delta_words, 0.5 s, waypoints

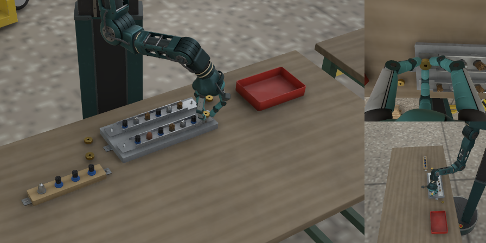R 120 1184 1522, -1 100 0, -100 -1 -6, 20, tips 0 -18 152, 16 10 151, -15 8 152. Base. Camera 1229, 2 63 78, 100 -4 0

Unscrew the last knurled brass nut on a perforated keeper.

R up 1 ccw 59 close 16t500507498i493496497m507496497
